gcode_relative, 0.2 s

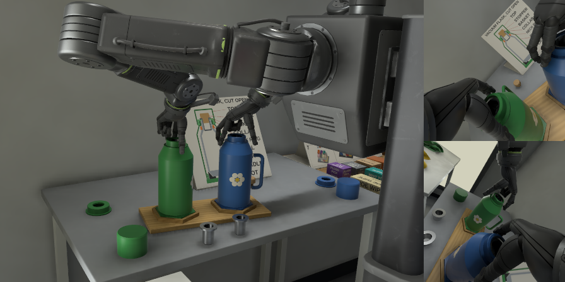R 411 -30 205, 0 -2 -100, 63 78 -1, 81, tips 13 -8 104, 20 86 105, 5 87 105, -8 34 55, -18 33 50. L 466 133 206, -1 0 -100, -95 31 1, 81, tips 13 8 104, 20 -86 105, 5 -86 105, -8 -34 55, -18 -33 50. Base. Camera -402 738 501, 74 -62 -26, -63 -77 3

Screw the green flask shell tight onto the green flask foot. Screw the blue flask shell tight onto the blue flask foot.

T1 G91 G1 X-0.4 Y-0.1 Z-0.3 A0.0 B0.3 C6.9 S80.6
T2 G91 G1 X-0.8 Y-0.2 Z0.0 A0.3 B0.2 C6.7 S80.4
